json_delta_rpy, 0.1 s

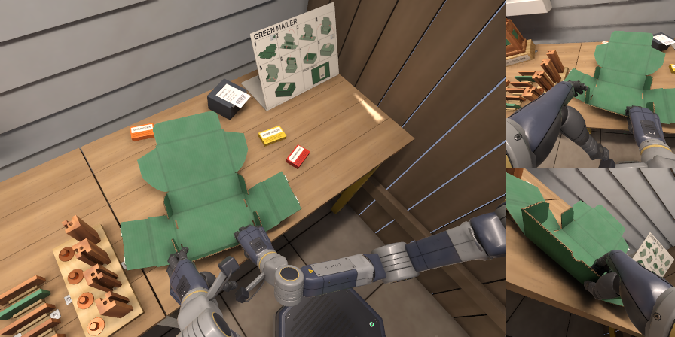R 489 151 46, 31 -7 -95, 93 -18 32, 0, tips 16 43 123, 21 57 123, 4 54 125, -13 54 122, -28 56 110. L 466 283 211, 2 -49 -87, -95 -27 13, 96, tips 15 23 117, 21 -117 118, 4 -118 119, -13 -118 114, -28 -113 96. Base. Camera 330 335 896, 33 -39 -86, -67 -74 7

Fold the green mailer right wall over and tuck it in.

{"right": {"position": {"x": 4.0, "y": -0.5, "z": 0.8}, "rotation": {"roll": 1.0, "pitch": 4.0, "yaw": 0.0}}}
